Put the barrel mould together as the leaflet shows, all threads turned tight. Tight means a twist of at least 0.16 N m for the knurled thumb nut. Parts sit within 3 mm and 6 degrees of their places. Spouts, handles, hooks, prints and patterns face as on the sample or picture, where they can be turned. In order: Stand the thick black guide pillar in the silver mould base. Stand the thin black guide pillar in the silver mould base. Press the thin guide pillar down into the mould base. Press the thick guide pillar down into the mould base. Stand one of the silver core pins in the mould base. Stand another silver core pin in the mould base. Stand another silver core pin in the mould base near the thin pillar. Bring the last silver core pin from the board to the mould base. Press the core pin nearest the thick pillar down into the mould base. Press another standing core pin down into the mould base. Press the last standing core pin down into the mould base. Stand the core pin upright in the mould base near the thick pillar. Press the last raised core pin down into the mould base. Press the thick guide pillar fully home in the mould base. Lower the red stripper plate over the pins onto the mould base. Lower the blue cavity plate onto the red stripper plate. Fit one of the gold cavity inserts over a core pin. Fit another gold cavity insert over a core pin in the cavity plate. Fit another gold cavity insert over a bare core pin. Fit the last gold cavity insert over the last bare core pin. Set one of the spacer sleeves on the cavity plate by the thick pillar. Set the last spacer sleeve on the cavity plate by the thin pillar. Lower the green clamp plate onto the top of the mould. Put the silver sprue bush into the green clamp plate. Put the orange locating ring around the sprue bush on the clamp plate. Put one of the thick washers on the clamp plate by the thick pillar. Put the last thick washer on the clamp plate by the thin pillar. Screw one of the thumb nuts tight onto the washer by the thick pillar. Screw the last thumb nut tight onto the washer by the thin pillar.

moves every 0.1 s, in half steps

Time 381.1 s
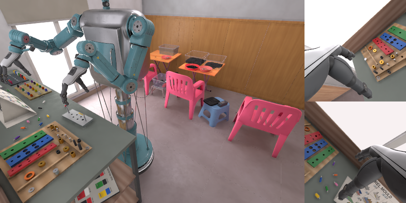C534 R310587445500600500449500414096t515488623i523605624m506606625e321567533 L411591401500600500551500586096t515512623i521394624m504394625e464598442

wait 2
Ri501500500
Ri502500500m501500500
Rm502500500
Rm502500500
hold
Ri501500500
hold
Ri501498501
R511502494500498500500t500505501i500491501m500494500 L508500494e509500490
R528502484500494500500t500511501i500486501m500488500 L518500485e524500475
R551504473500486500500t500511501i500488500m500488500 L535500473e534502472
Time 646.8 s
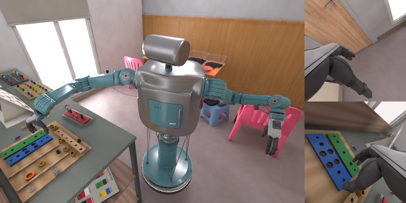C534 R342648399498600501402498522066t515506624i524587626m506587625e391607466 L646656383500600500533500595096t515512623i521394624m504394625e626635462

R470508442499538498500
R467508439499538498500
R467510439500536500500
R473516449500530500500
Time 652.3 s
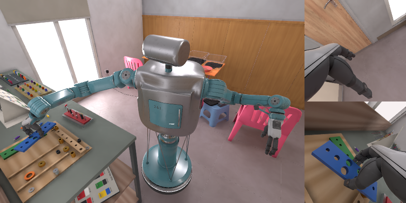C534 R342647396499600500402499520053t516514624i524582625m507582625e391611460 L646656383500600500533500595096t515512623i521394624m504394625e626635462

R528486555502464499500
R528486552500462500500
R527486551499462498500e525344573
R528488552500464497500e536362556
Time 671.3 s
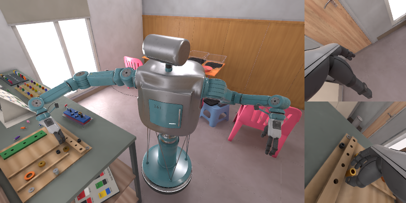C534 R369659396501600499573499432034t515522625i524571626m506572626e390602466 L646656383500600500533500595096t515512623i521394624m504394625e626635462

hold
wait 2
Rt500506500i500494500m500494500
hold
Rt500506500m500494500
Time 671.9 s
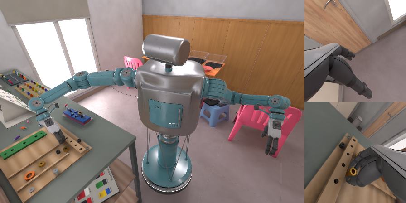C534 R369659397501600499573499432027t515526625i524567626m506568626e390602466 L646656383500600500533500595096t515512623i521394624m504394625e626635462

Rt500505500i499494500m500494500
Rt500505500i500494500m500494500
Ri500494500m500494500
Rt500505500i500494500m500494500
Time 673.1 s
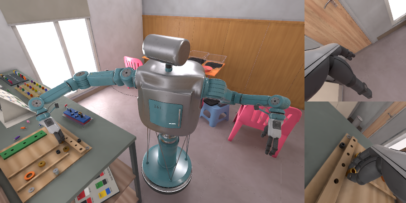C534 R369659397501600499573499432012t515532624i525559626m506560626e390602466 L646656383500600500533500595096t515512623i521394624m504394625e626635462

hold
hold
R500494500
R500484500
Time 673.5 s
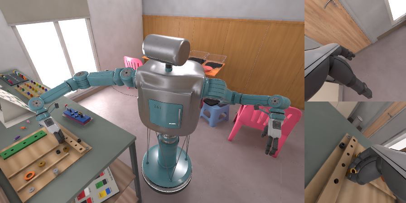C534 R369659397501600499573499432012t515532624i524559625m506560626e390602466 L646656383500600500533500595096t515512623i521394624m504394625e626635462

R500470500500502500500
R499458506500504500500
R499450527500508500500
R498448554500510500500
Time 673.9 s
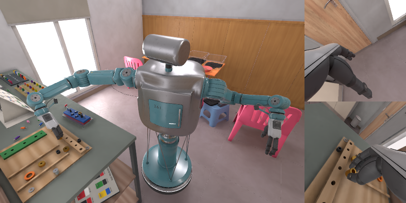C534 R369651399501600499571499430012t515532624i524559625m506560626e391599470 L646656382500600500533500595096t515512623i521394624m504394625e626635462

R497460578500514500500
R496474592499516498500
R495486598499518498500e532452582
R495490600500518497500
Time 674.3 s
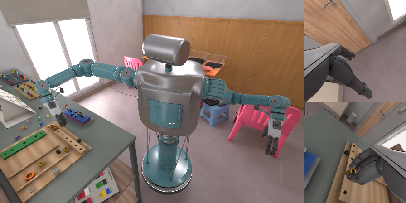C534 R368644417500600498563498422012t515532624i524559625m506560626e396588487 L646656383500600500533500595096t515512623i521394624m504394625e626635462

R496492602500520497500t501516495m500492496
R496494602500520500500t501518494i498492498m500491496
R495494600500518500500t501516495i499493498m500492496
R494496599500516500500t500515496
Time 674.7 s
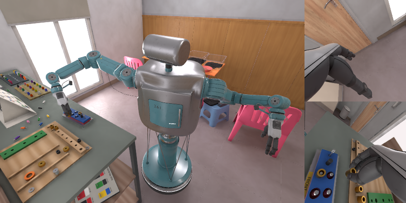C534 R367643439501600498551498414012t515532624i524559625m506560626e405580501 L646656383500600500532500595096t515512623i521394624m504394625e626635462

R496502592502514499500
R498508579502512499500m500492497
R498518554500510500500e523512528
R497524531500506500500e511520517
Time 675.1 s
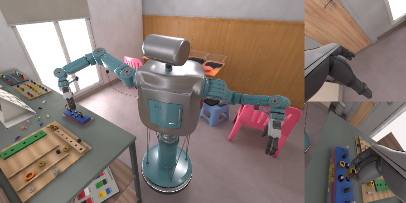C534 R366645455501600497543497410012t515532625i525558625m506561626e412579509 L646656383500600500532500595096t515512623i521394624m504394625e626635462

R497518513
hold
hold
hold
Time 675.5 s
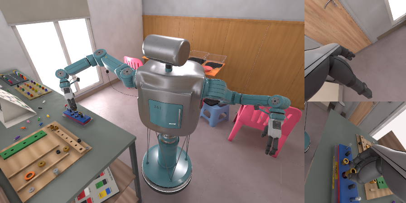C534 R366647457501600498542497409012t515532625i525558625m506561626e412581510 L646656383500600500532500595096t515512623i521394624m504394625e626635462

R503504500496500501500
R503508503488500502500
R501510504484500500500
R498512504487500497500t502515495e506528511
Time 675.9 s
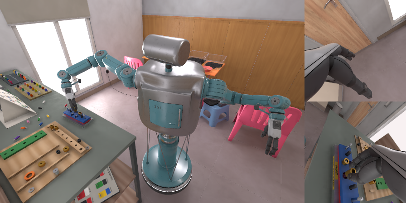C534 R366649457501599490542490410012t515532625i525558625m506561626e413583511 L646656383500600500533500595096t515512623i521394624m504394625e626635462

R498512501490500498500e501530507
R500512500493500498500e501524504
R501512502496500498500e500518503
R500510500e498516501
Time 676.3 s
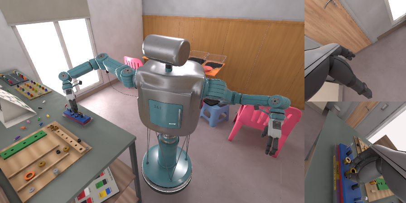C534 R366651457503599485542486410012t515533624i525559625m506561626e413588512 L646656383500600500533500595096t515512623i521394624m504394625e626635462

Re503514503
R500502500
R500500503
hold
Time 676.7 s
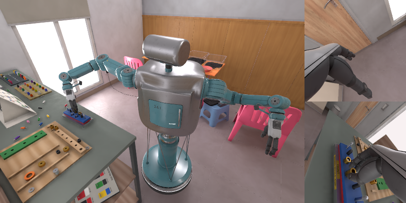C534 R366652457502599485542485410012t515533624i525559625m506561626e413590513 L646656383500600500532500595096t515512623i521394624m504394625e626635462

R499500506
hold
R500502500504500502500
R500504497510500502500
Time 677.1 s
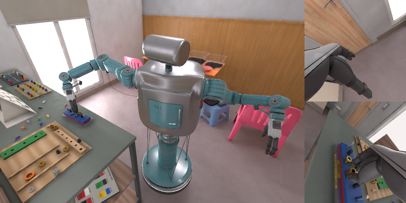C534 R366652458502599486542487410012t515533624i525559625m506561626e413590513 L646656383500600500532500595096t515512623i521394624m504394625e626635462

R501508494513500503500
R502510493514500504500
R502510493511500504500
R502508493510500502500
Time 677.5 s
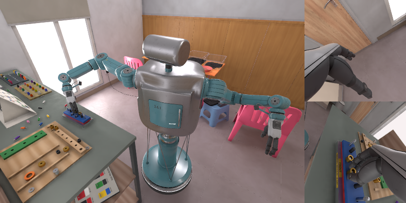C534 R366654457499600495542496409012t515533624i525559625m506561626e413588512 L646656383500600500533500595096t515512623i521394624m504394625e626635462

R502506496
hold
hold
Rt501511496i498495498m500494497
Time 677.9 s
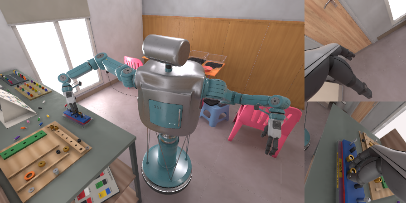C534 R367655457499600498542498409012t515532624i525559625m506561626e412587511 L646656383500600500533500595096t515512623i521394624m504394625e626635462

R500498500t500504499i499498499m500498499
Rt500499500i500501500m500501500
Rt500499500
R500498500t500499500i500502500m500502500
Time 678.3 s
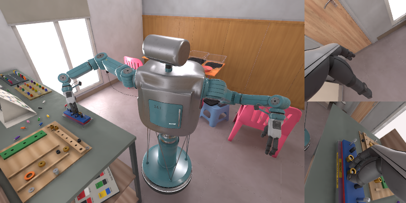C534 R367654457499600498542498409016t515530625i525560625m506562626e412587511 L646656383500600500533500595096t515512623i521394624m504394625e626635462

R500494500t500498500i500502500m500503500
R499478498500502500500t500495500i500507500m500506500
R495460494t500491500i500511500m500509500
R480454473500506500500t500493500i500509500m500507499
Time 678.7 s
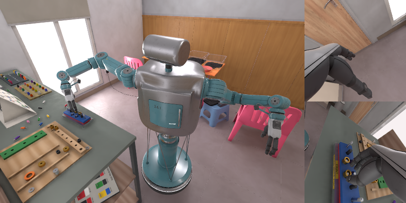C534 R366648456499600498540498409030t515524625i524568625m506569626e413586511 L646656383500600500533500595096t515512623i521394624m504394625e626635462

R461460450502512499500
R444476430502516499500t500499500
R436490420500518500500i499500500
R434498417500518500500
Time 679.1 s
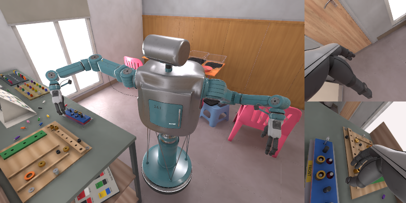C534 R354644440500600498529498404035t515522625i524571625m506572625e404587502 L646656383500600500533500595096t515512623i521394624m504394625e626635462

R435504419501518502500
R440514425501516502500
R448524437500514500500
R467532460500510500500
